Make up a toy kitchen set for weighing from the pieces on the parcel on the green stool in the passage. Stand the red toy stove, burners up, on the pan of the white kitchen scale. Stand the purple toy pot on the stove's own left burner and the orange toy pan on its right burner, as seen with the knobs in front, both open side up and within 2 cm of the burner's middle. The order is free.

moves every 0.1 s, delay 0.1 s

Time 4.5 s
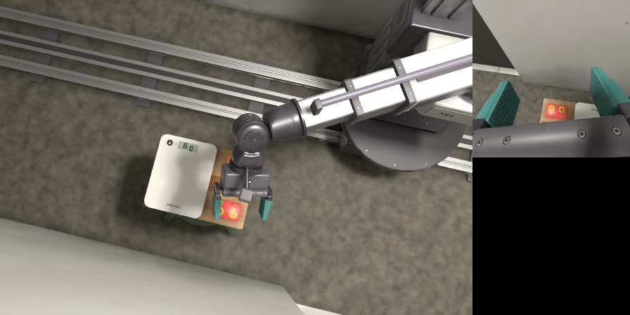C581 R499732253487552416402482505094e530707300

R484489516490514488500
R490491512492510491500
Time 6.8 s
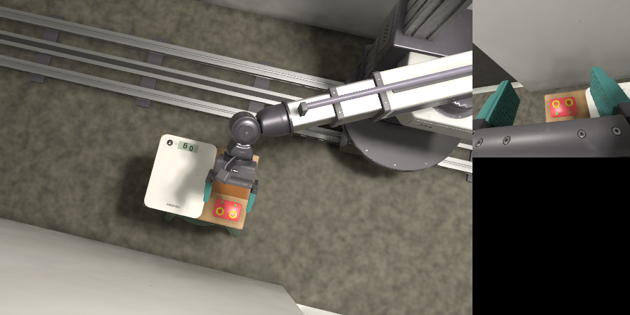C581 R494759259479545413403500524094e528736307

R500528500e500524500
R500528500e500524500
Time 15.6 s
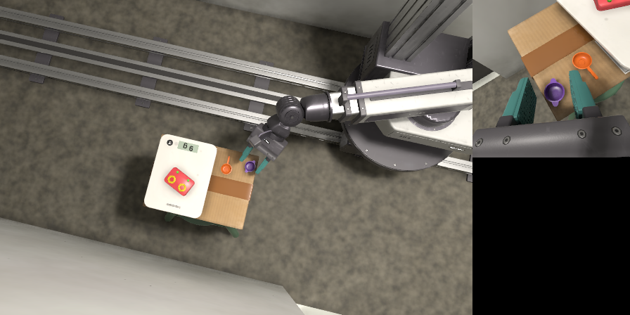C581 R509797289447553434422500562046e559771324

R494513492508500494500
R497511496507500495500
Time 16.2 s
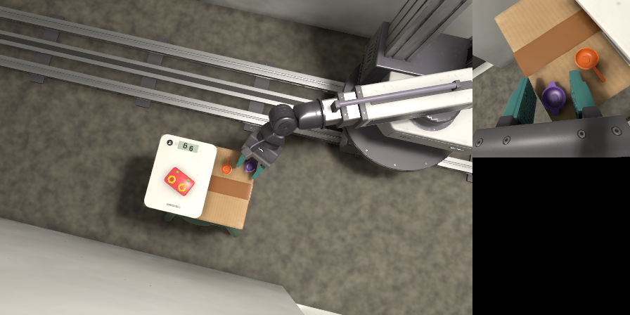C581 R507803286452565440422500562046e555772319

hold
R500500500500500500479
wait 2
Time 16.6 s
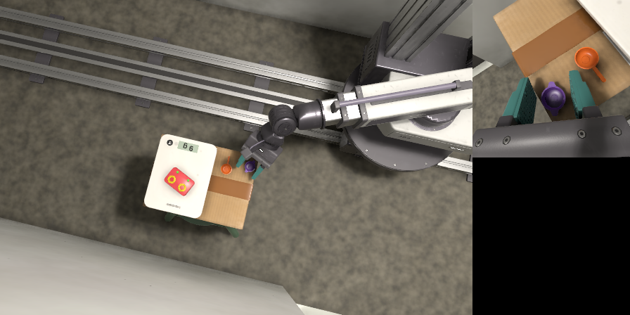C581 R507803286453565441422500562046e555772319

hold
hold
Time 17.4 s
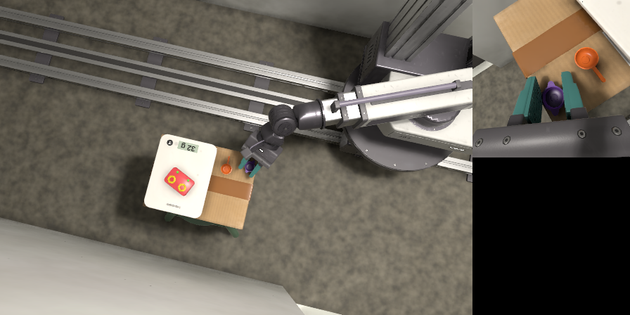C581 R507803286453565441422500562029e555771319

R500479500e500478500
R500481500e500480500
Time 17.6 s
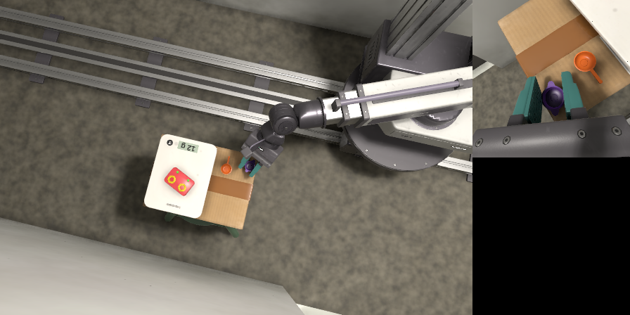C581 R507799286453565441422500562029e555769319

R500488500e500488500
hold
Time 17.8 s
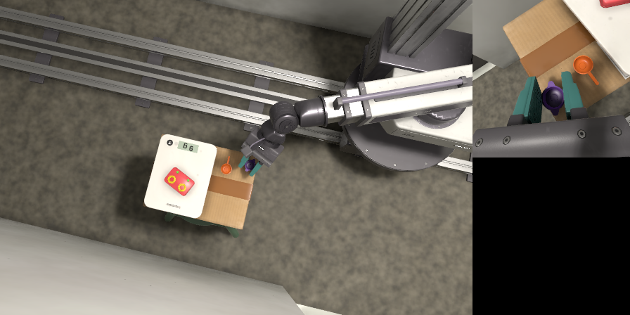C581 R507795286453565441422500562029e554764319

hold
hold
hold
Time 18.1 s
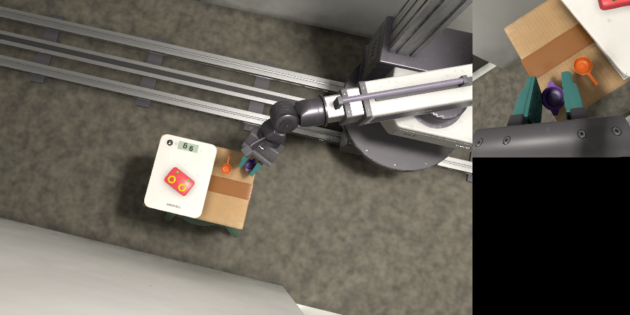C581 R507795286453565441422500562029e555763319

R494495498497500502500
R485491495494500504500
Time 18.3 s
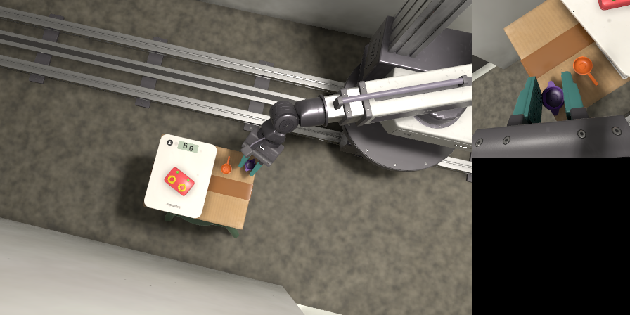C581 R507795286452565440422500562029e555763319

R470490491494500504500
R458493487496500503500
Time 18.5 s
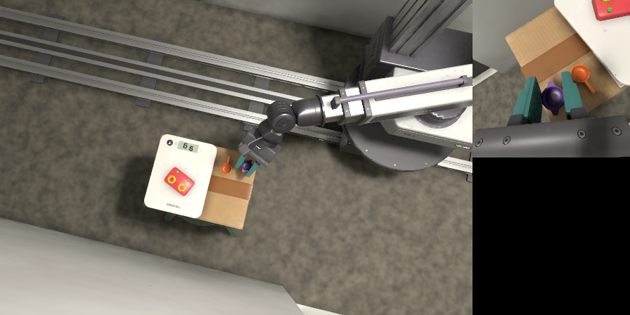C581 R503793285451561438422500562029e553763319

R451496485498500502500
R451498485
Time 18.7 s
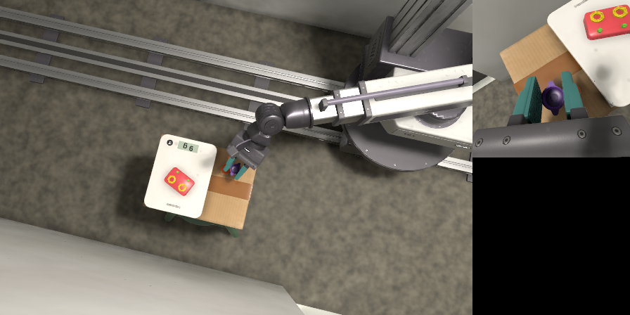C581 R494792282450558436422500562029e545763318

R451499484
R451499484
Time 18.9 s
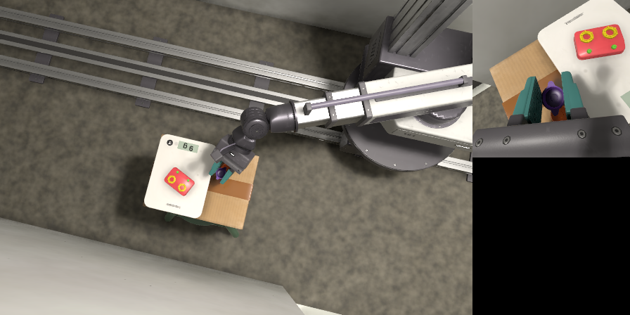C581 R484792279449558436422500562029e535763315

R451499484
R453499485
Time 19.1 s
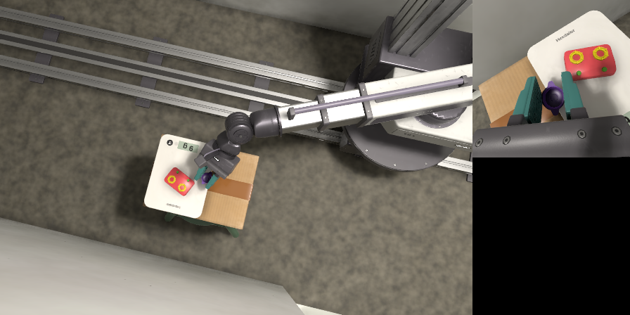C581 R474791276449558436422500562029e525763312

R461500488
R471500491
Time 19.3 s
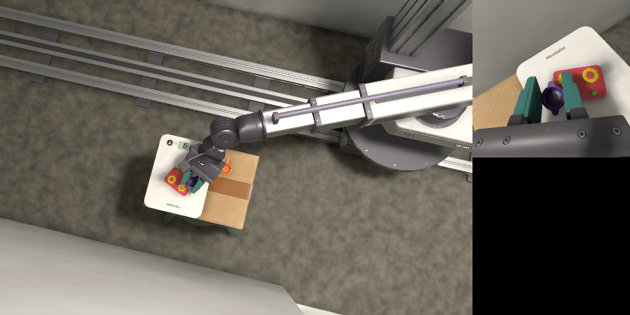C581 R464791273449558436422500562029e516763310

R485500496
R494500498
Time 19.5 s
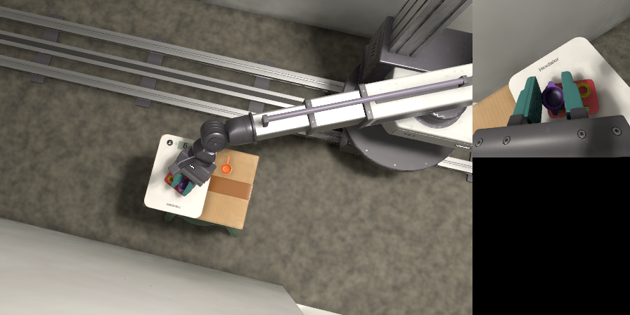C581 R459791272449558436422500562029e509763308

hold
hold
hold
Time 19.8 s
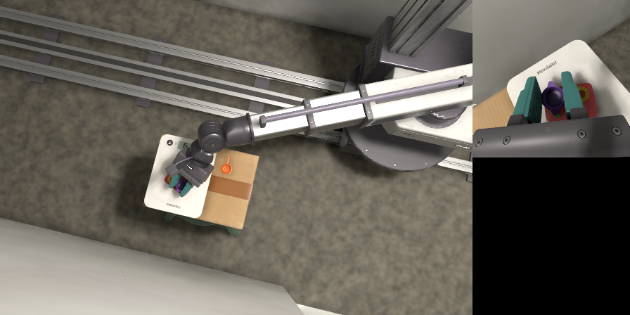C581 R459791271449558436422500562029e508763307

R499505499503500498500
R498509498506500496500
R498510498506500495500
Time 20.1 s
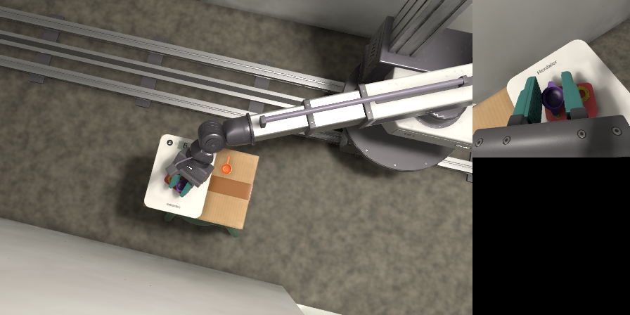C581 R459792271450559437422500562029e508763307

R499507499504500496510
R500504499503500498500
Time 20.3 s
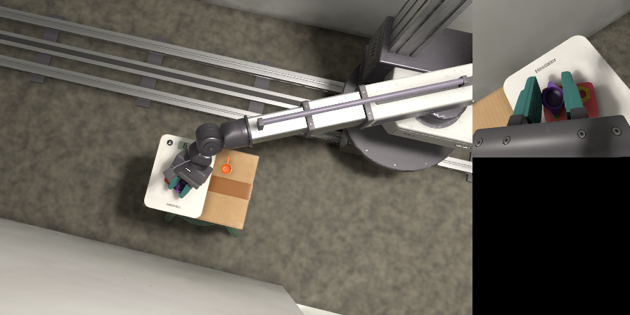C581 R458794271452563439422500562029e506763306

hold
hold
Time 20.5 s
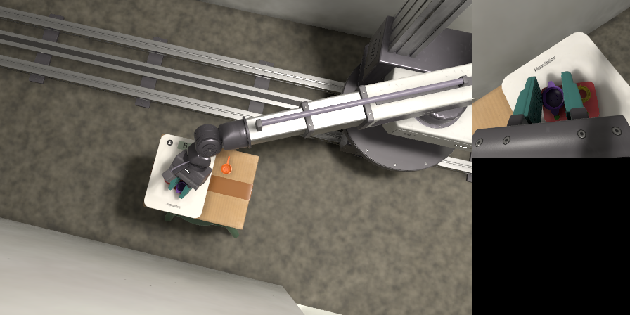C581 R458795271453565440422500562029e506763305

hold
R500500500
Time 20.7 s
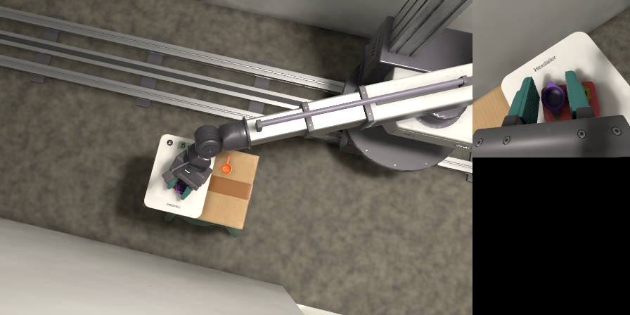C581 R458795271453565441422500562039e506763305

hold
hold
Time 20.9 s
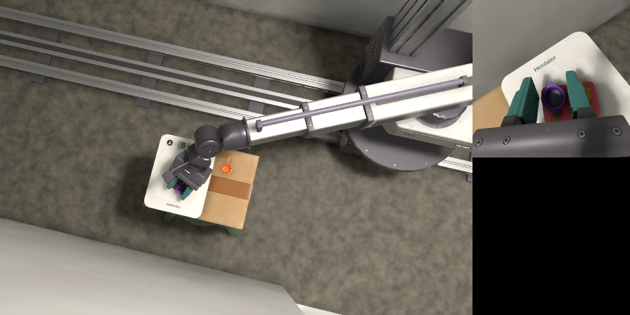C581 R458795271453565441422500562039e506763305

R501494501496500502500
R502488502493499505500
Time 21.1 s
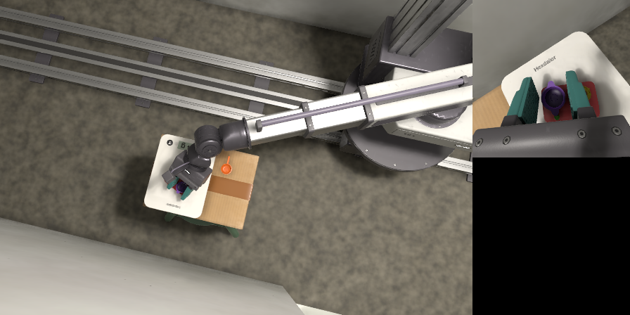C581 R458795271453565441422500562039e506763305

R506481505489498508500
R512478509488495509487
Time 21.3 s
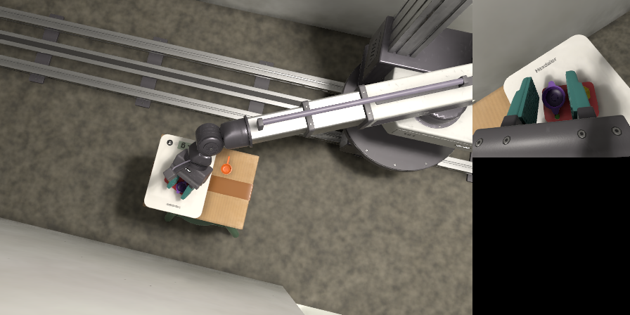C581 R459793271451561438422500562039e507763306

R524481517489491507500
R536487524492486505500
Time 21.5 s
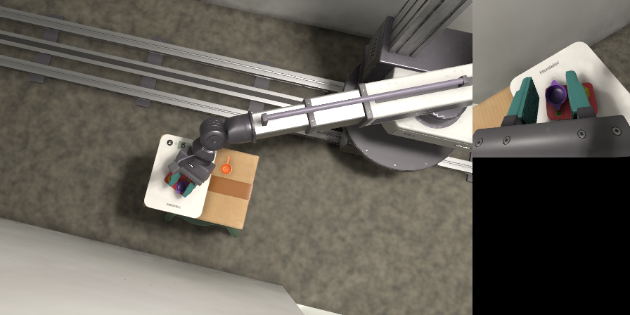C581 R461789272449553432420500560039e510763310

R543493528496482502500
R545497529499480501500
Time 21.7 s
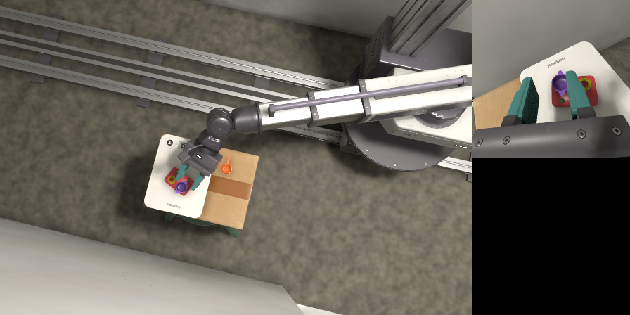C581 R467786277453547425415500553039e515763317

R545499530500480500500
R544500529500481499500
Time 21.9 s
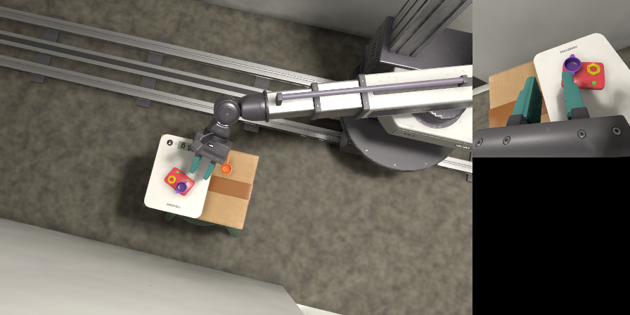C581 R476786283463546419409500541026e519763324

R538500525500484499500
R528500518500487499500
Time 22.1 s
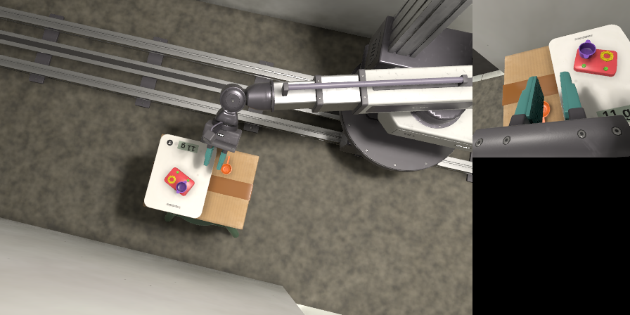C581 R485785288474546415404500529026e523763330

R515500510
hold
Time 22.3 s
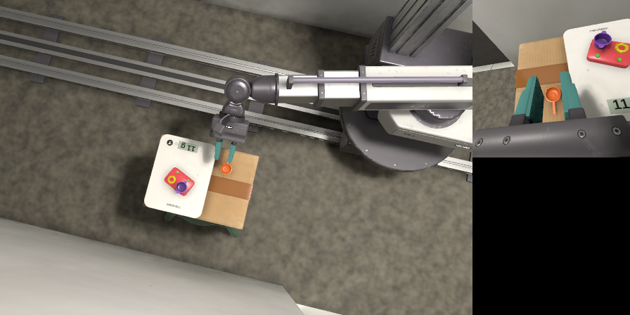C581 R491785292481545413402500521026e525763334

hold
hold
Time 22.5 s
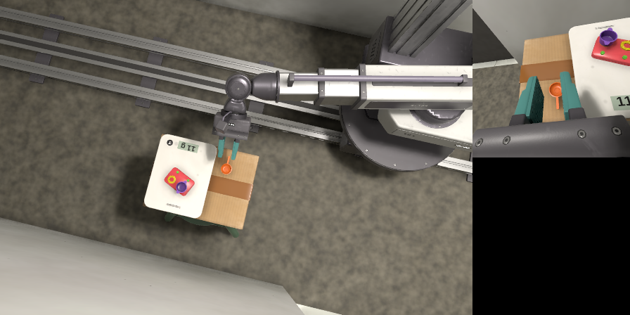C581 R493785293483545412402500519026e526763335

R501500500
R501501500
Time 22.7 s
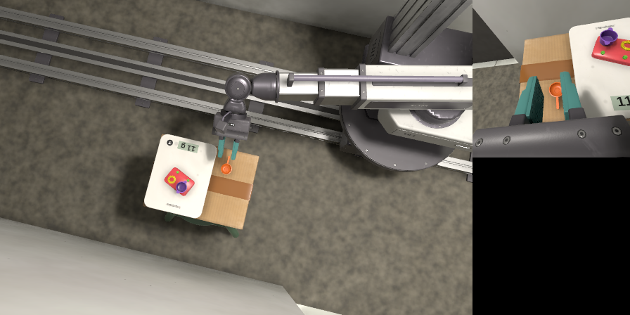C581 R493785293484545412402500518026e525763335

R500505500e500505500
R500513500e499513500
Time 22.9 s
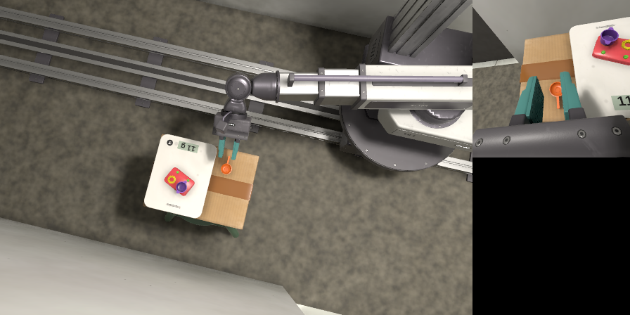C581 R493786293484546413402500518026e526763335

R500522500e500520500
R500526500e500524499
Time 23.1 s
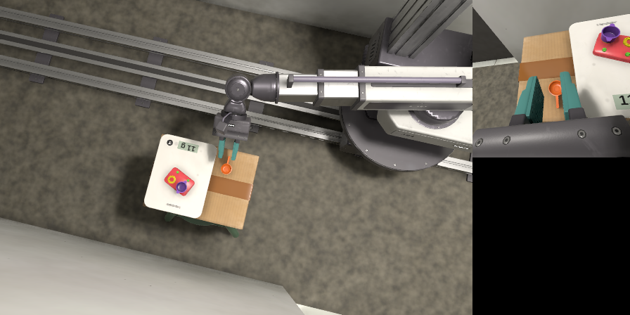C581 R493789293484546413402500518026e526765335

R500524500e500524500
R500518500e500518500
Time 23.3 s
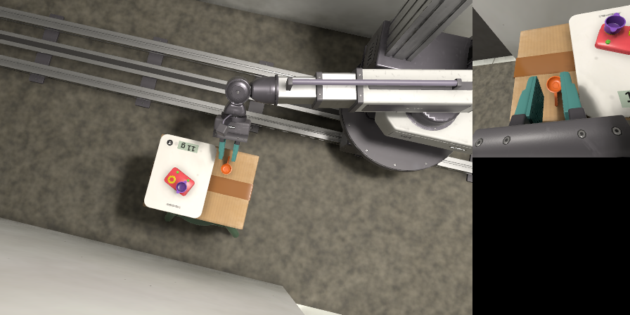C581 R493794293484546413402500518026e526770335

hold
hold
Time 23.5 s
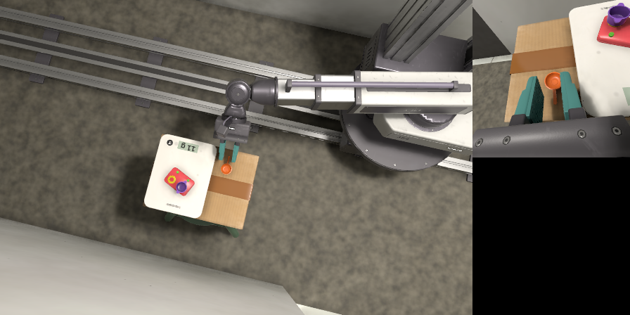C581 R493797293484546413402500518026e526774335

hold
hold
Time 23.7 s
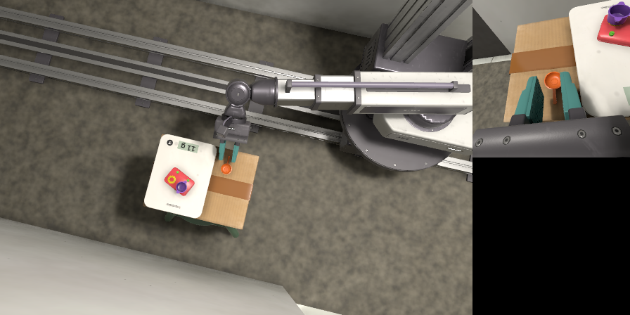C581 R493797293484546413402500518026e526775335

R500501499501500500508
R500506496504502500500
R500511493507505499500
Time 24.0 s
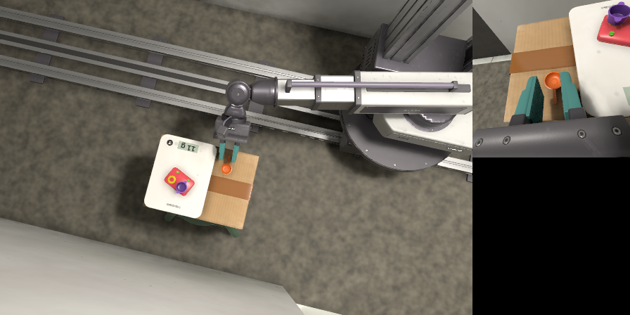C581 R493797293484546413402500518026e526775335

R500513494508504498500
R499512497508502498500
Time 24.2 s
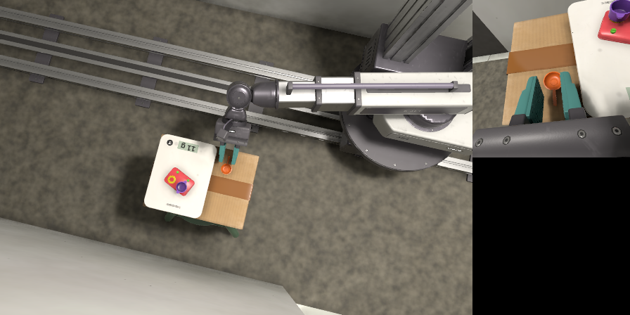C581 R493799292482550415402500521026e527775333

R499510499507501499500
R500507499505501499500
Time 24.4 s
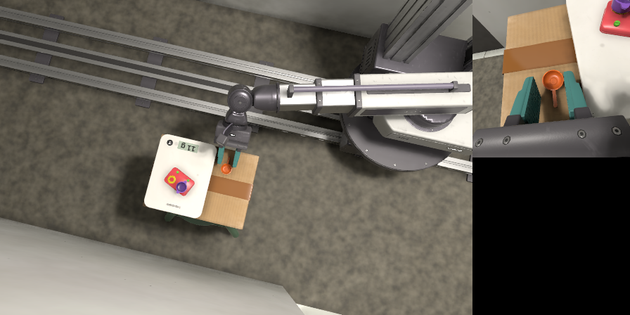C581 R493802291481555418403500523034e527775331

hold
R500502500501500500500
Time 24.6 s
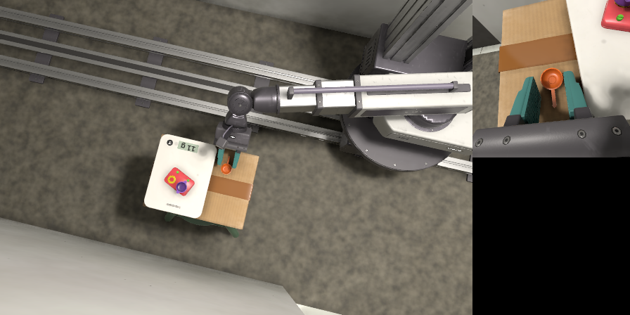C581 R493803291481558421403500523034e527775330

hold
R500500500500500500467
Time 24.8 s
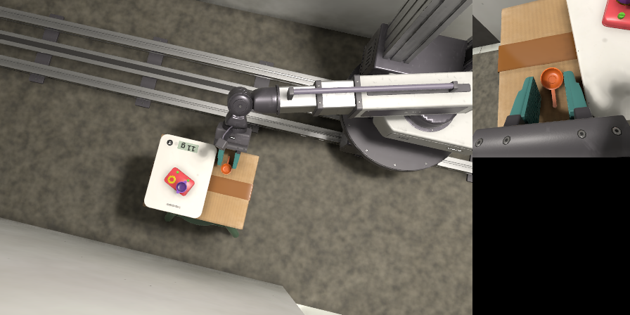C581 R493803291481559421403500524034e527775330

R500500500
hold
hold
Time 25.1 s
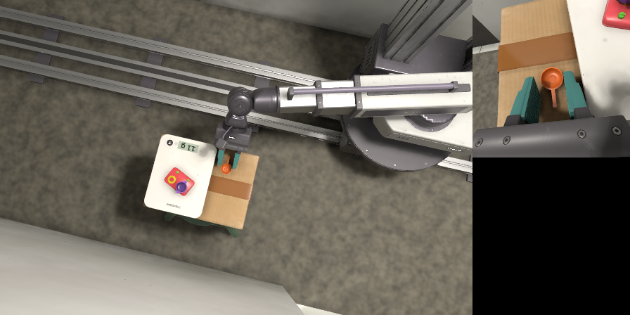C581 R493803291481559421403500524034e527775330

hold
hold
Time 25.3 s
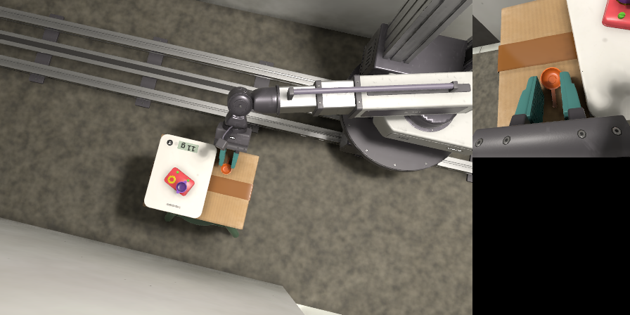C581 R493803291481559421403500524020e527775330

hold
hold
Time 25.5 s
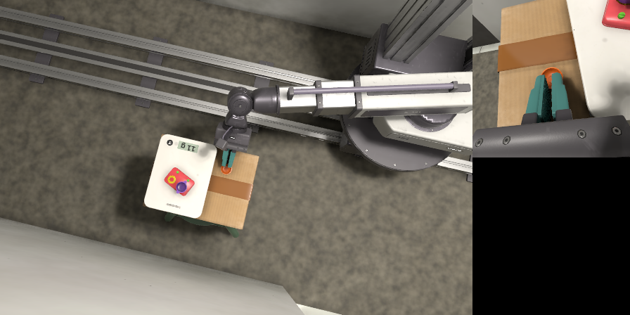C581 R493803291481559421403500524005e527775330

hold
hold
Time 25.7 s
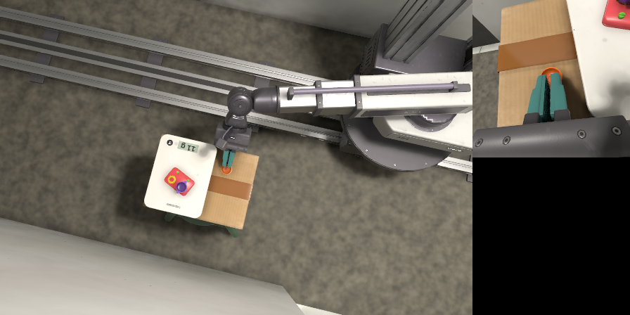C581 R493803291481559421403500524004e527775330

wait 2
R500498500
R500492500e500491500
R500484500e500483500
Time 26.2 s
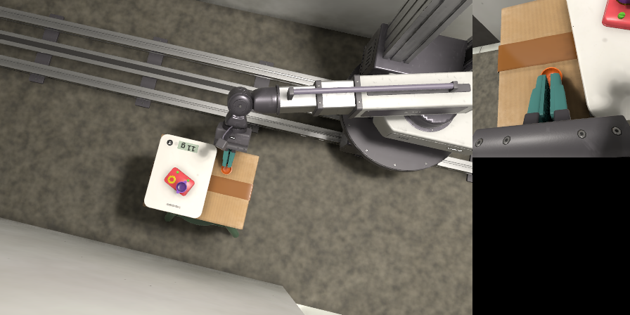C581 R493803291481559421403500524004e527775330

R500479500e500478500
R500480500e500480500
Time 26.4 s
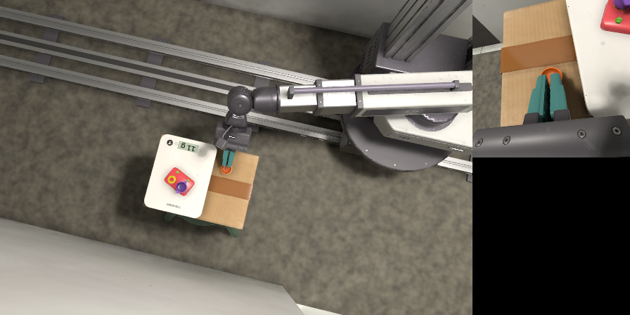C581 R493800291481559421403500524004e527772330

R500488500e500488500
hold
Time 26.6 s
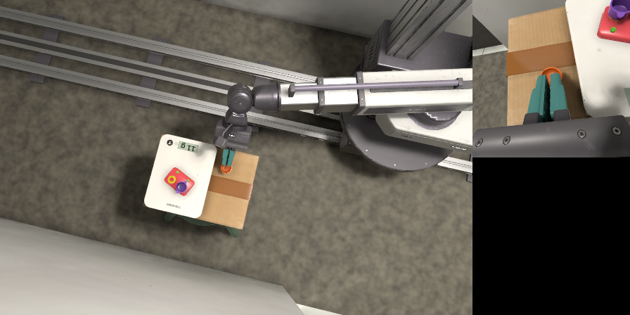C581 R493796291481559421403500524004e527768330

hold
R498496500497500501500
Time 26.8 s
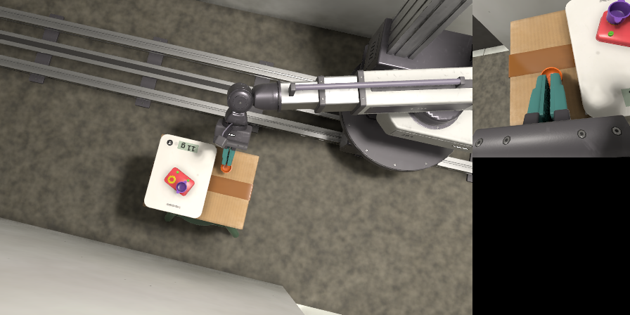C581 R493795291481559421403500524004e527766330

R494490500493502502500
R484486498491507502500
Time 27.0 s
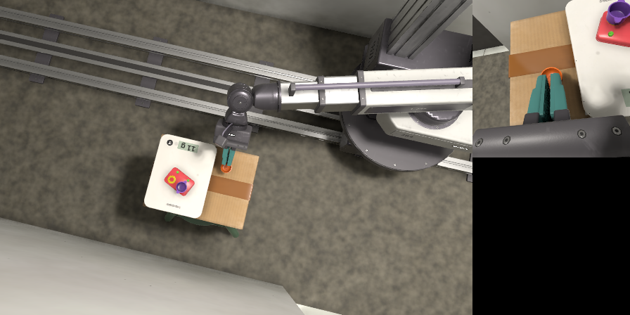C581 R492795291481558421403500523004e527767330

R474486495491511502500
R465490492493514502500
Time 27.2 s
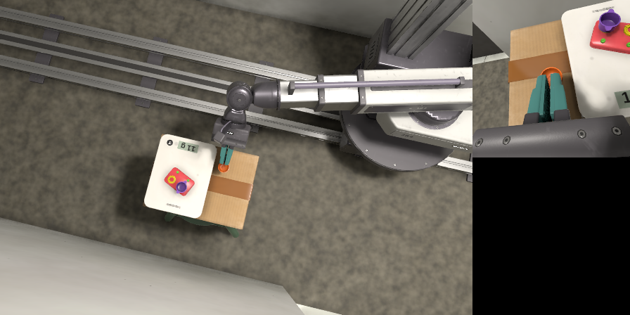C581 R490792291477552418404500527004e526767331

R461493490496516502500
R459497490498518502500
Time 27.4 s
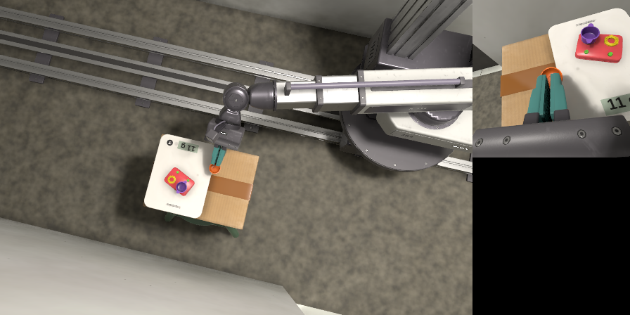C581 R483790289469548418407501535004e523767330

R459498490500518501500
R459499490500518500500
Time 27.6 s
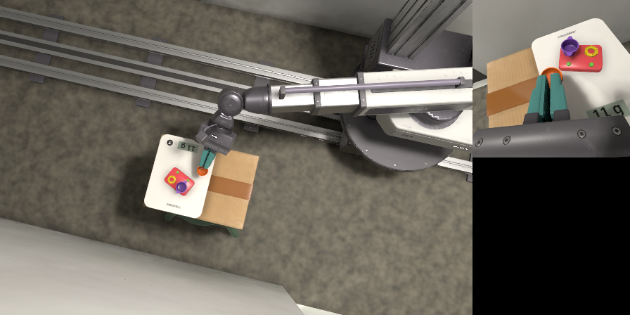C581 R475789287459546421411500546004e520767327

R459500490500517500500
R466500492500515501500
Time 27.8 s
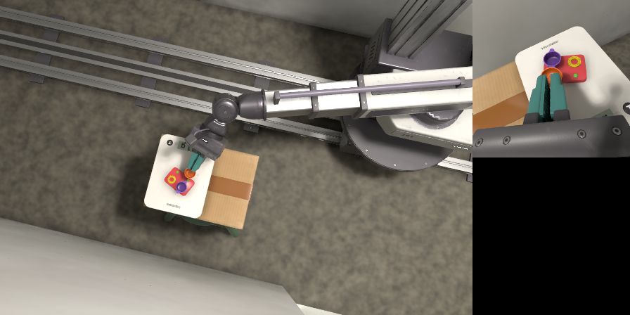C581 R467789286450547427417501556004e516766323

R475500494500511501500
R487500496
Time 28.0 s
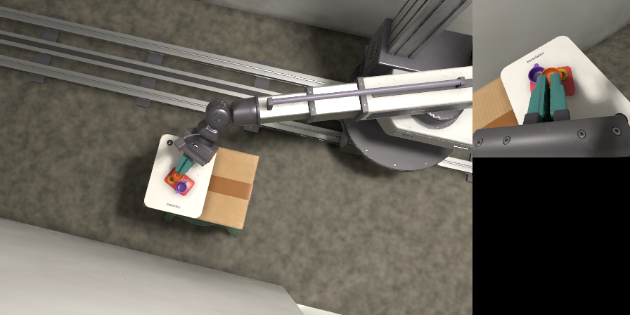C581 R459789284443547432424500565004e512766320

hold
R500500500500501500500
